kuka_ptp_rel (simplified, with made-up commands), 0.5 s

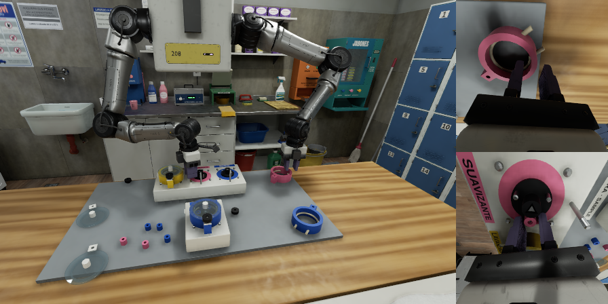R joints 12 19 -63 110 20 -98 141, 278 -38 84, 0 0 -100, 97 26 0, 24. L joints 45 71 -105 113 43 -47 54, 260 390 67, 0 0 -100, 16 99 0, 29. Torso joints 574. Base. Camera 1000 -38 504, -89 18 -42, 19 98 2

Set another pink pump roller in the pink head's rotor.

R: PTP_REL {A1 4.45, A2 1.27, A3 1.83, A4 5.99, A5 5.50, A6 -6.84, A7 -3.19}
R: GRIP(30.5)
L: PTP_REL {A1 0.03, A2 -0.05, A3 0.02, A4 -0.01, A5 0.02, A6 -0.02, A7 0.01}
